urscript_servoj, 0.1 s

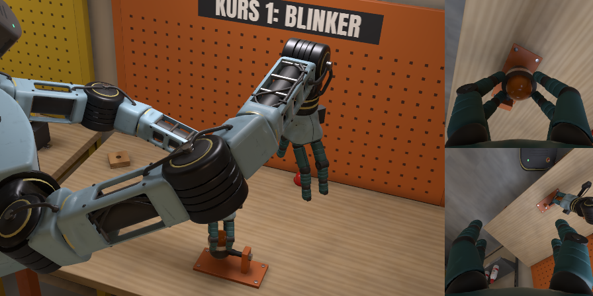R joints 125 37 -111 74 116 -98 -57, 536 -240 429, 0 0 -100, 0 100 0, 112, tips 19 -66 131, 19 66 131, -19 66 131, -19 -66 131. L joints 73 3 -94 56 -101 77 120, 525 -6 93, 0 1 -100, 43 91 0, 42, tips 19 29 130, 19 -29 131, -19 -29 131, -19 30 131. Torso joints 833. Base. Camera -45 -951 1067, 43 72 -55, 86 -50 2
servoj([2.1759, 0.6540, -1.9450, 1.2942, 2.0174, -1.7136, -0.9879]) # right
rq_move(0) # right
set_thumb([0.019, -0.066, 0.131]) # right
set_index([0.019, 0.066, 0.131]) # right
set_middle([-0.019, 0.066, 0.131]) # right
set_ring([-0.019, -0.066, 0.131]) # right
servoj([1.2798, 0.0466, -1.6468, 0.9805, -1.7701, 1.3421, 2.1004]) # left
rq_move(160) # left
set_thumb([0.019, 0.029, 0.130]) # left
set_index([0.019, -0.029, 0.131]) # left
set_middle([-0.019, -0.029, 0.131]) # left
set_ring([-0.019, 0.030, 0.131]) # left
set_torso([0.833])
set_base([0.000, 0.000, 0.0000])

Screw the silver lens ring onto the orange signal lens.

servoj([2.1751, 0.6531, -1.9450, 1.2921, 2.0176, -1.7137, -0.9890]) # right
servoj([1.2743, 0.0421, -1.6494, 0.9707, -1.7739, 1.3338, 2.0973]) # left
rq_move(194) # left
set_thumb([0.019, 0.021, 0.129]) # left
set_index([0.019, -0.015, 0.127]) # left
set_middle([-0.019, -0.015, 0.127]) # left
set_ring([-0.019, 0.015, 0.127]) # left
